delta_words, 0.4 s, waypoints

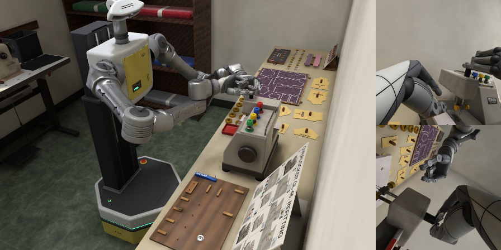R 242 613 1165, 93 12 -34, 35 -5 93, 5, tips 16 35 134, 18 64 135, 7 48 67, -11 47 60. L 257 701 1277, -17 45 -88, -80 45 39, 7, tips 16 -34 135, 17 -67 135, 7 -47 80, -11 -44 71. Base. Camera 894, -2 55 83, 100 4 0

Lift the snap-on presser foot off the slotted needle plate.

R right 0 open 4t500497500i500504500m500500500r500499500 L right 0 open 1t500500500i499499500m500500500r500500500 B500500500
